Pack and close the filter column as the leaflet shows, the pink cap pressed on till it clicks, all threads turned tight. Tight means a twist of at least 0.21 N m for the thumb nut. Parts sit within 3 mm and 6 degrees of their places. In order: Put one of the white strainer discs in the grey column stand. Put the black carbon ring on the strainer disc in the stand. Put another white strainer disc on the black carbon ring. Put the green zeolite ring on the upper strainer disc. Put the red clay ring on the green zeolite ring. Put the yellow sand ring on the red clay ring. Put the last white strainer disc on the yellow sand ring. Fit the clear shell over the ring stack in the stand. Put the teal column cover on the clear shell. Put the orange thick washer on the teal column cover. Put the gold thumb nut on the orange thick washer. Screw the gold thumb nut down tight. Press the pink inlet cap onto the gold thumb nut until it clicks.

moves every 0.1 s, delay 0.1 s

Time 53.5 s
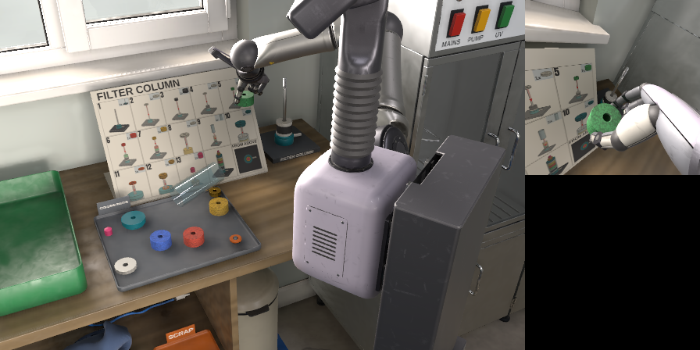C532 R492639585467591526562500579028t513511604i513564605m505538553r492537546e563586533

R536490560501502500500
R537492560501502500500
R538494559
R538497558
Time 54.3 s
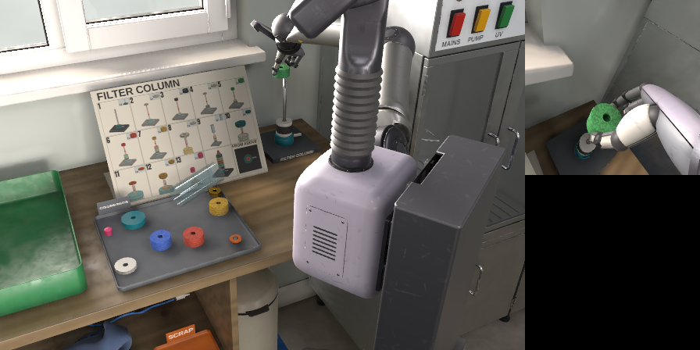C532 R515637620467591527564500577028t513511604i513564605m505538553r492537546e568595536

R504501506
hold
hold
hold
hold
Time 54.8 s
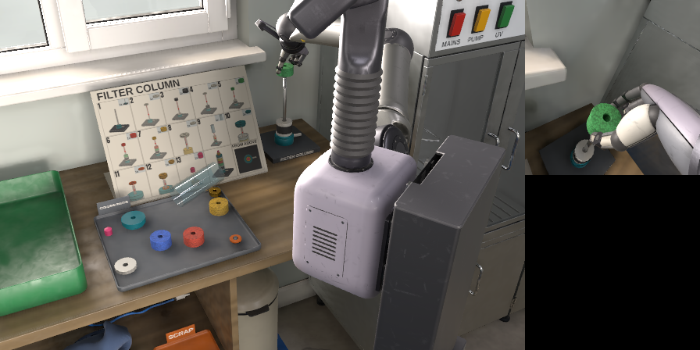C532 R516637621467590527564500577028t513511604i513564605m505538553r492537546e568595536

hold
R499500498
R498500497
hold
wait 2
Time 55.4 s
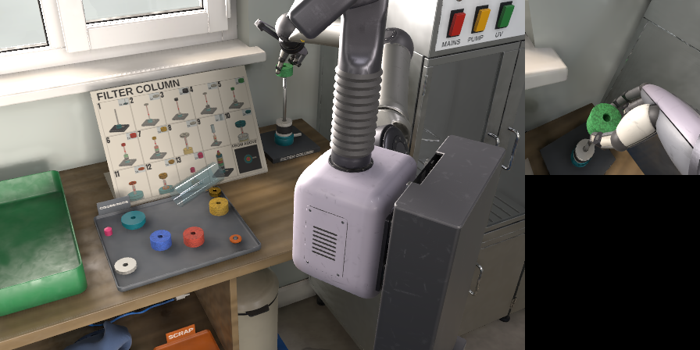C532 R515637621467590527564500577028t513511604i513564605m505538553r492537546e568595536

hold
R501505500
R502510501
R502516501
R501519500
R500530499
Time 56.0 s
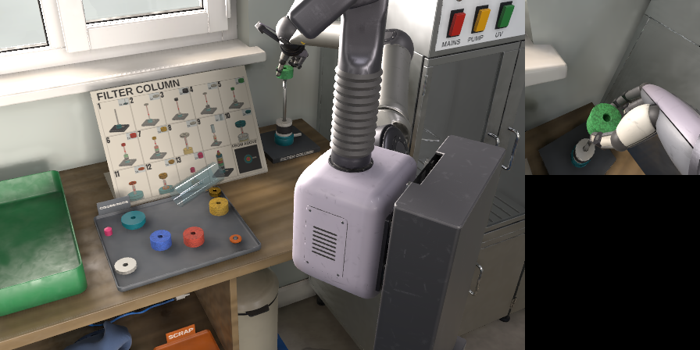C532 R516640621467590527564500577028t513511604i513564605m505538553r492537546e568597537

R500542499
R500555499
R500562499
R500562499
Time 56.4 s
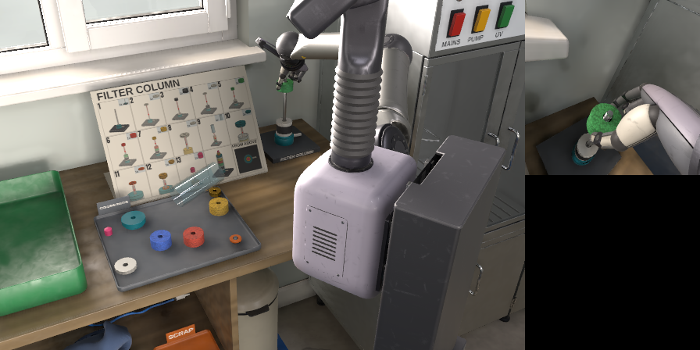C532 R516654622467590528564500577028t513511604i513564605m505538553r492537546e568601539

R500557498
R500543499
R500529499
R500515499
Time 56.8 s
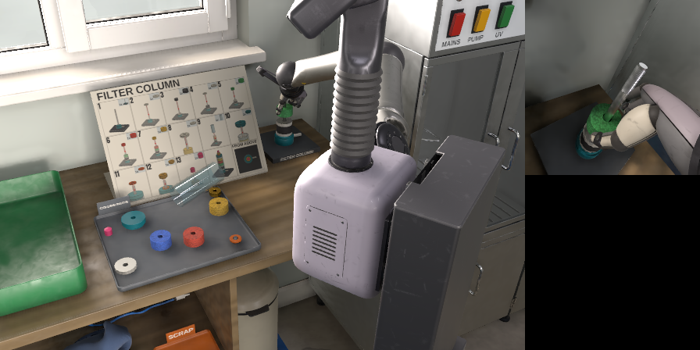C532 R516671621467590527564500577028t513511604i513564605m505538553r492537546e564605541

hold
hold
hold
R499501499t501510499i500490498
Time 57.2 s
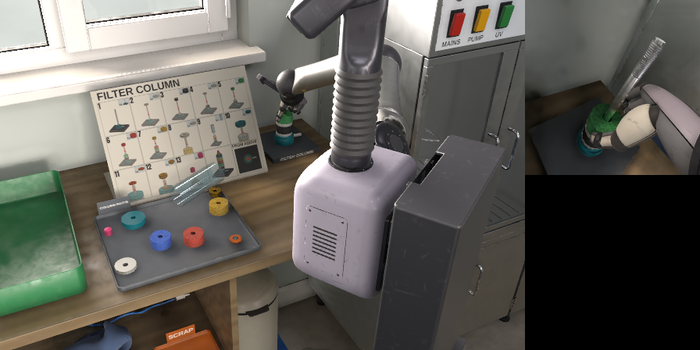C532 R516673621467590528564500577028t513511604i513564605m505538553r492537546e564605541

Rt500503500i500497500
Rt500499500i500501500
Rt500498500i501502500
Rt500497500i500503500
Rt500496500i500504500
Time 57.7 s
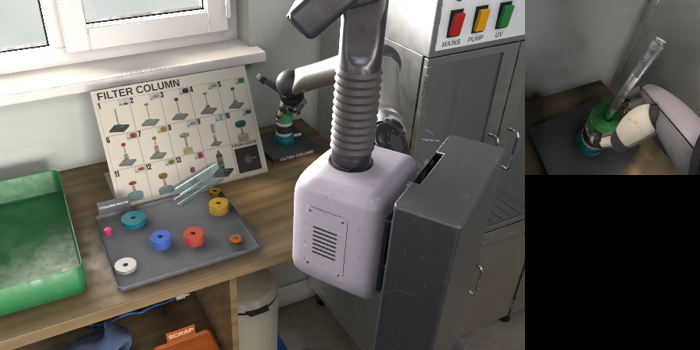C532 R516674621467590527564500577032t513508604i513567605m505538553r492537546e564605541

R500500499t500494500i500508500m500499504r500499504
Rt500496500m500500505r500497505
Ri500504500m500500505r500498506
Rm500500505r500499505
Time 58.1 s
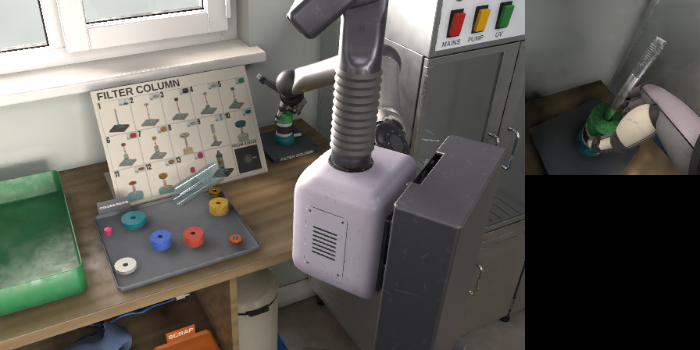C532 R516674621467590527564500577040t513503605i513575605m505537558r492534552e564605541

R501499498m500499504r500500504
R506492494m500499503e515502498
R510484486m500500502
R506478472
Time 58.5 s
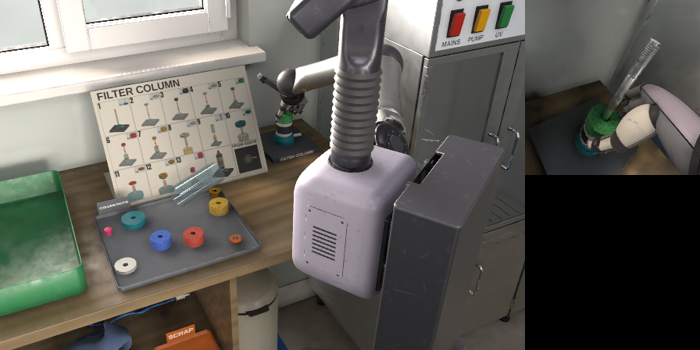C532 R518670619467590528564500577040t513503604i513575606m505537562r492534555e568606540

R497475458m500500501
R483480447
R472486441
R466494438
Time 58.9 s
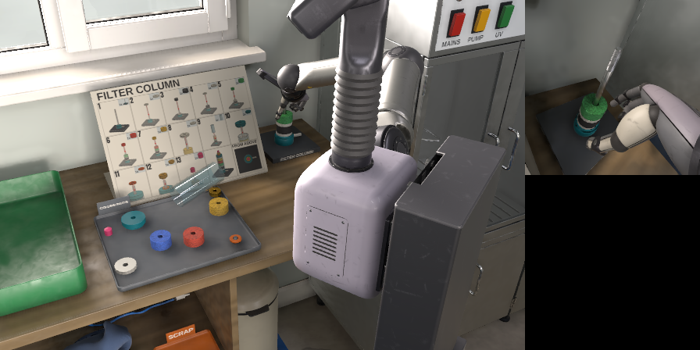C532 R514664605467590528564500577040t513503604i513575606m505537563r492534555e576605537

R463498438
R462502437
R461505437
R462508437e461482500
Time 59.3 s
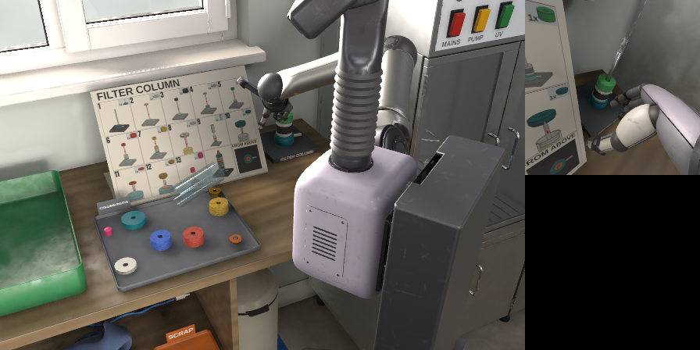C532 R500664583467590528564499577040t513503604i513575606m505537563r492534555e568598537

R463509437e457484499
R465510436e454485497
R466510436499500500500e451486494
R468511435e448489491
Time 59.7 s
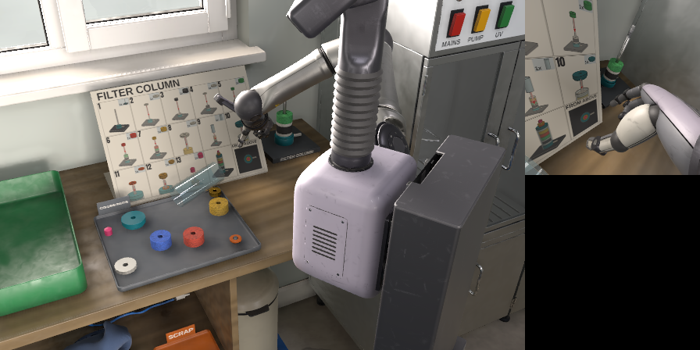C532 R489667566468590528564499577040t513503604i513575606m505537563r492534555e553592537

R469512434e447492489
R471513434
R473514433
R475515433
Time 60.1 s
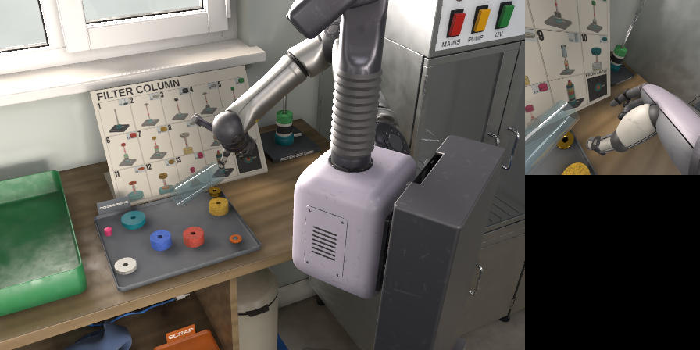C532 R478670545468590528564499577040t513503604i513575606m505537563r492534555e535590533

R477515432
R479516432
R481517432
R483519432
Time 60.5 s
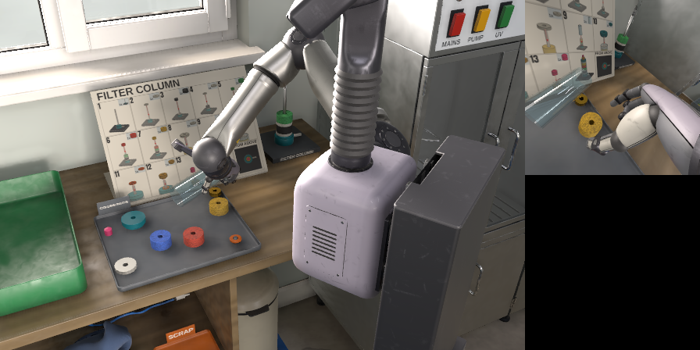C532 R470675524468590528564499577040t513503604i513575606m505537563r492534555e517591526

R484520435
R486520446
R489518460
R493513476
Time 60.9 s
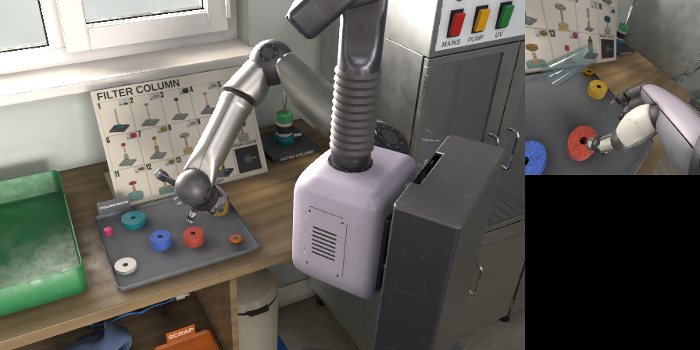C532 R465681505468590528564499577040t513503604i513575606m505537563r492534555e502596516

hold
hold
hold
hold
hold
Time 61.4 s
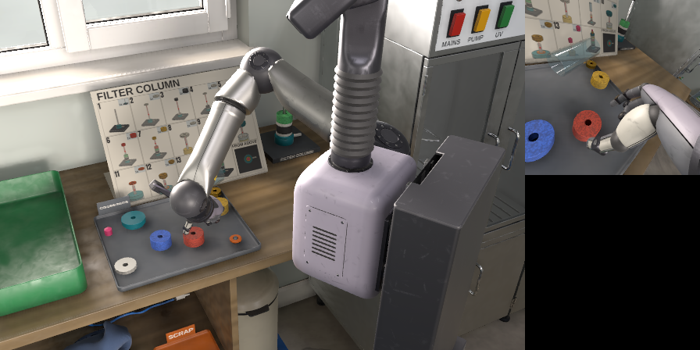C532 R464683502468591527564500577040t513503604i513575606m505537563r492534555e500598514

hold
hold
R501501501
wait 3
R500501500
hold
R499502500
R495508503
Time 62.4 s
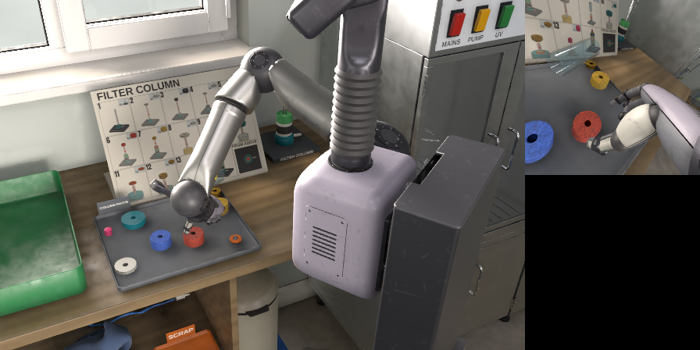C532 R464683503468591527564500577040t513503604i513575606m505537563r492534555e500598514

R491515506
R489523508
R489528508
R492527506
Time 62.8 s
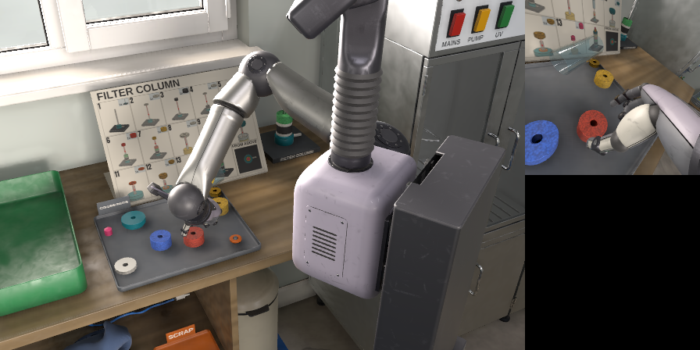C532 R461689505468591527564500577040t513503604i513575606m505537563r492534555e498602514

R495522503
R498513501
hold
hold
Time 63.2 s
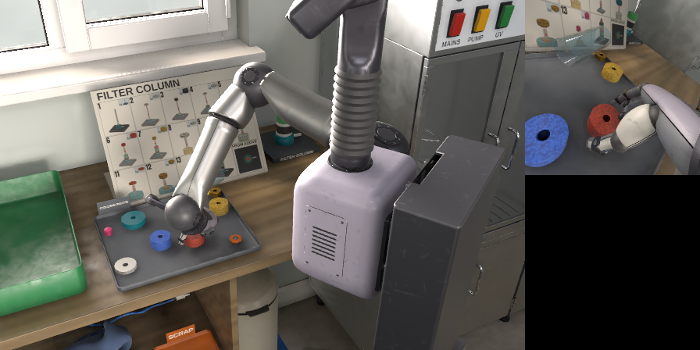C532 R460694506468591527564500577040t513503604i513575606m505537563r492534555e497606513

hold
Rt500504500i500496500
Rt500511500i500490500
Rt500504500i500496500m500500499
Ri500499500m500500499
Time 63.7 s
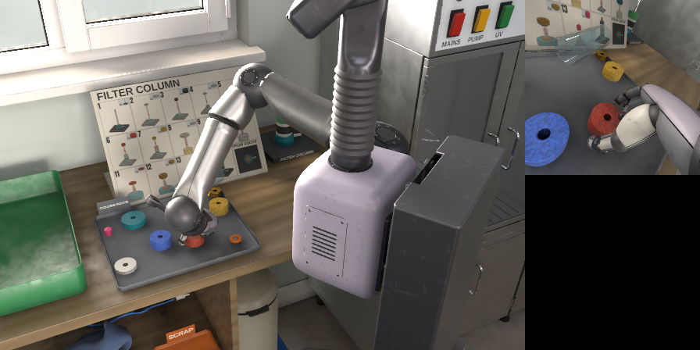C532 R460694506468591527564500577031t513509605i513569606m505537563r492534555e497606513

Rt500499500i500499500
Rt500506500i500492500r500500499
Rt500512499i500487498m500500497r500500497
Rt500501500i499500500m500500501r500500501
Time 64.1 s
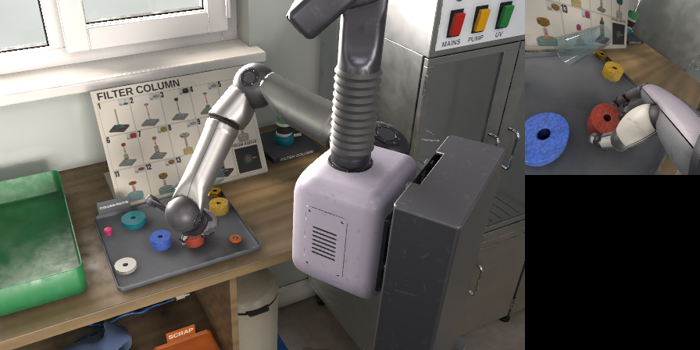C532 R460694506468591527564500577029t513510605i513566606m505537561r492534554e497606513

Rt500506499i500496499m500500501r500500501
Rt500511499i501490499m500500499r500500499
R500500500t501515498i502485498
R501493502m500500497
R502483506t501516498i502485497m500500497r500500498
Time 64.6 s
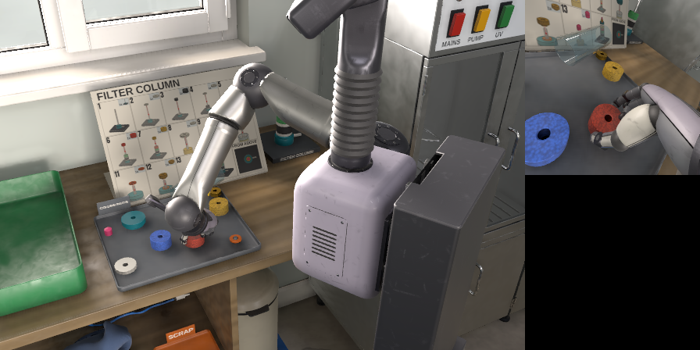C532 R460694506468591527564500577027t513511604i513566605m505537560r492534553e497605513

R504471516r500500498
R506463527m500500497r500500498
R510458539r500500498e538471527
R513456547
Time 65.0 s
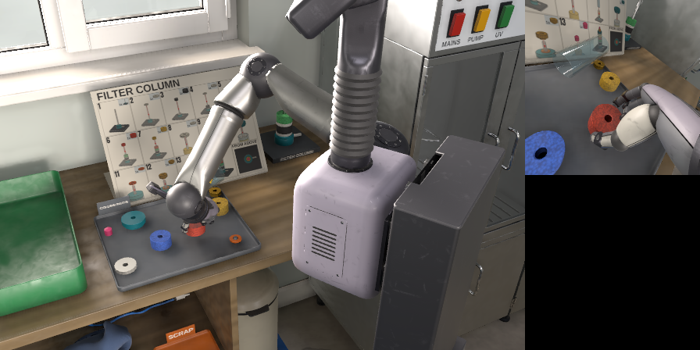C532 R461685512467591527564500577027t513511604i513565605m505537556r492534551e504597519

R515457551m500500498r500500498
R517458554
R518461555
R519463556m500501498r500501499
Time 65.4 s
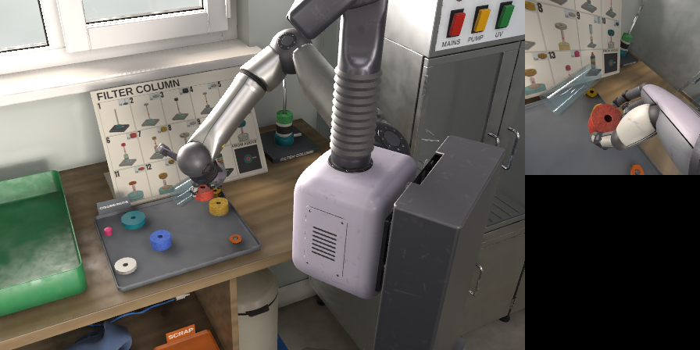C532 R467671528467591527564500577027t513511604i513565605m505537554r492534549e522589527

R521465557
R522466557
R523468557
R524469558r500501499
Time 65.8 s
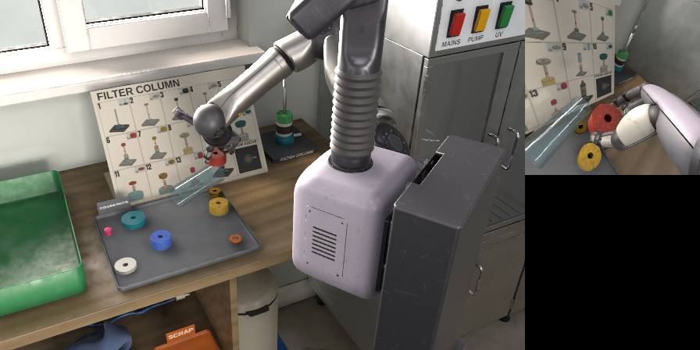C532 R474659547467591527564500577028t513511604i513565605m505538552r492535548e540586532

R525471558
R526473559
R527475559
R528476559e537514507
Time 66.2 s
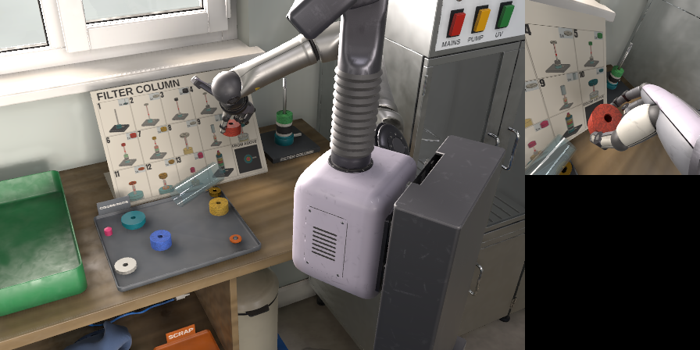C532 R483649566467591527564500577028t513511604i513565605m505538552r492536547e555588534

R529478559
R531480559
R532482560
R533484560
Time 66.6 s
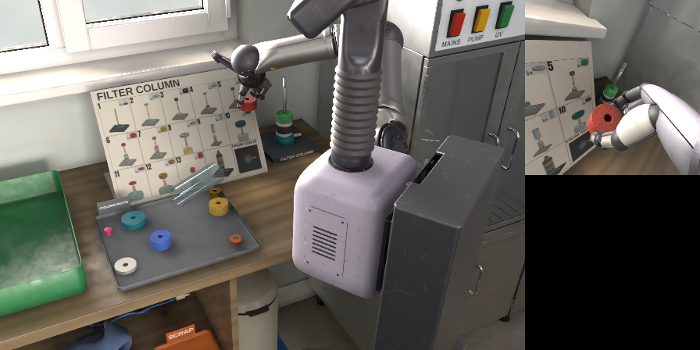C532 R493642585467591527564500577028t513511604i513565605m505538552r492536547e565593536

R534486560
R535488559
R536491558
R535495556
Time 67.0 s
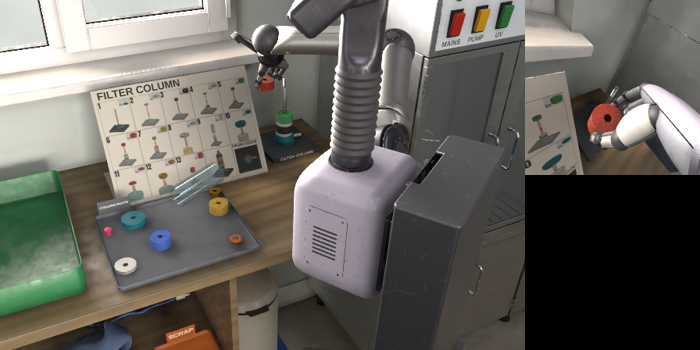C532 R505637605467591527564500577028t513511604i513565605m505538552r492536547e570597536

R530499547
R523502537
R514502522
hold
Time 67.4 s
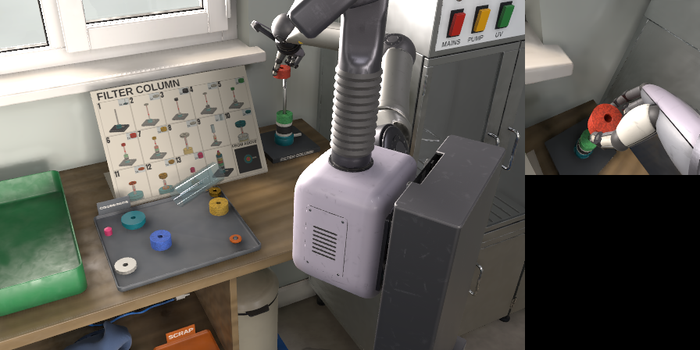C532 R515637620467591527564500577028t513511604i513565605m505538552r492536547e570599537

hold
hold
hold
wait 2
R498500498
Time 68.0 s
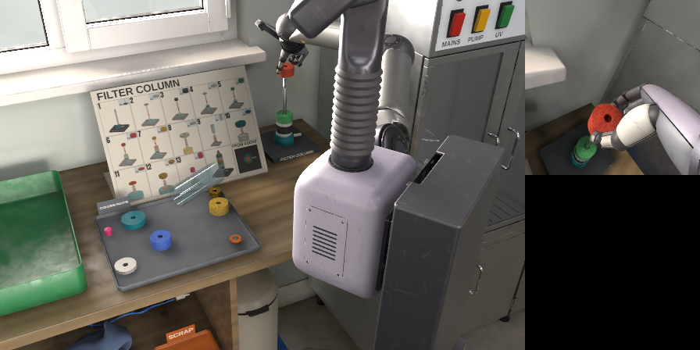C532 R516637621467591527564500577028t513511604i513565605m505538552r492536547e570599537

hold
hold
hold
Rt502516498i500486498
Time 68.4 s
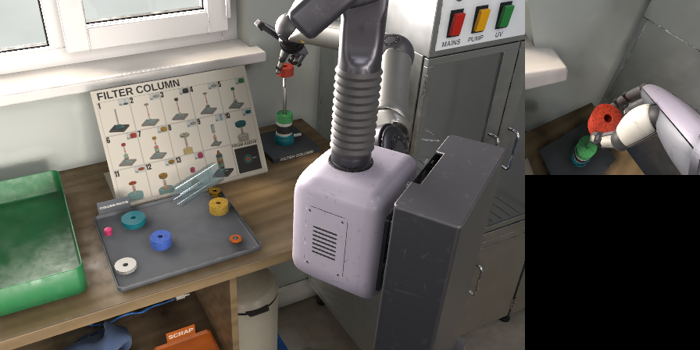C532 R515637621467591527564500577028t513511604i513565605m505538552r492536547e569599537

hold
hold
R500505500
R500510501
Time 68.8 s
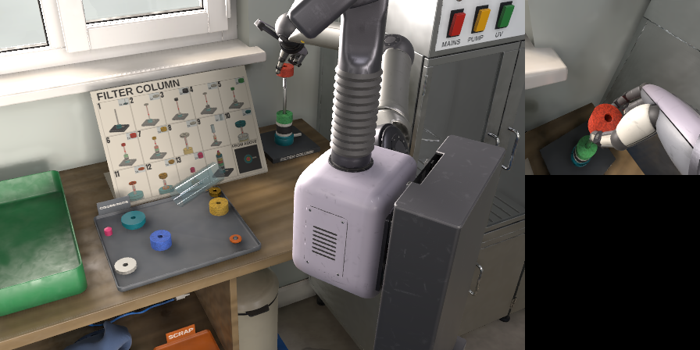C532 R515637621467591527564500577027t514512605i512566605m505538552r492536547e569599538

R500514501
R500516500t500514498
R500524499
R500533499
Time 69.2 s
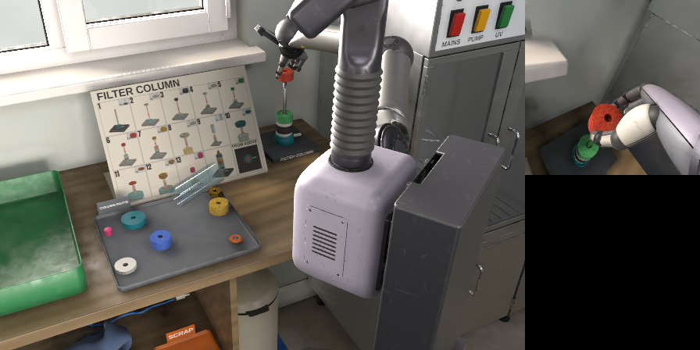C532 R516642622467591527564500577028t514512605i512566605m505538552r492536547e569601538

R500546499
R500554499
R500553499t499514498i502486498
R500547499
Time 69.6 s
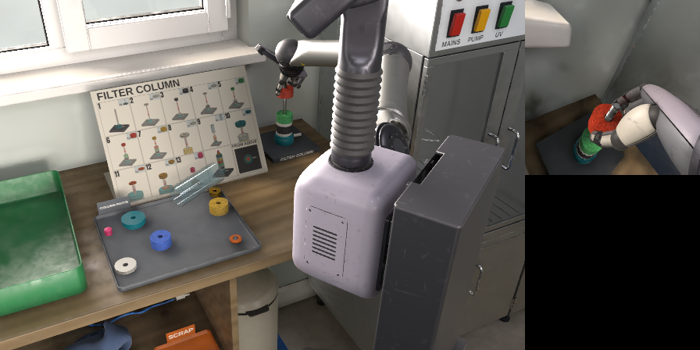C532 R516660622468591527564500577028t513512605i512566605m505538552r492536547e569605540

R500535499
R500524499i502486498
R500513499
hold
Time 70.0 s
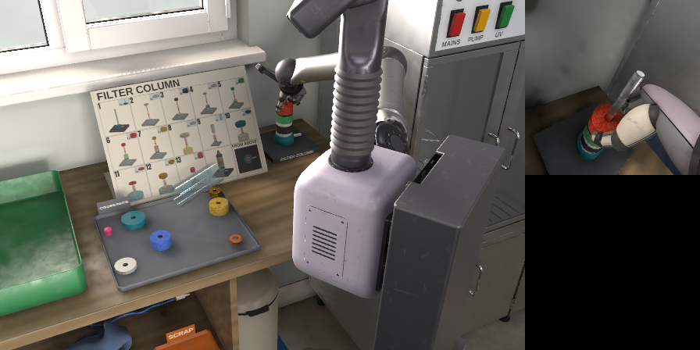C532 R516667622467591527564500577027t512512605i513566605m505538552r492536547e567607540

Rt501515498i502485498
hold
Ri501484497
hold
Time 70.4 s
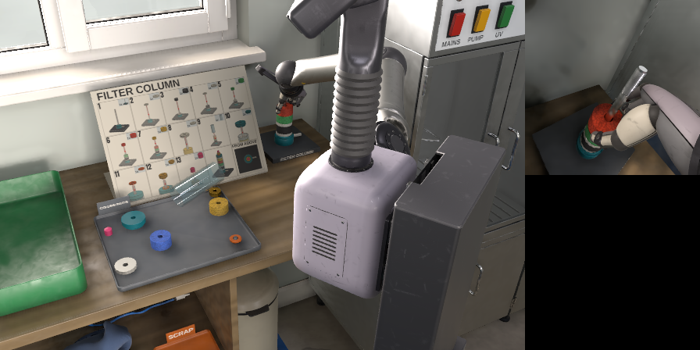C532 R516667622467590527564500577027t513512605i513566605m505538552r492536547e567607541

Rt500508499i500492499
Rt500501500i501500500
Rt500499500i501502500
Rt500497500i501503500
Rt500496500i500503500
Rt500493500i500507500m500499502r500499502
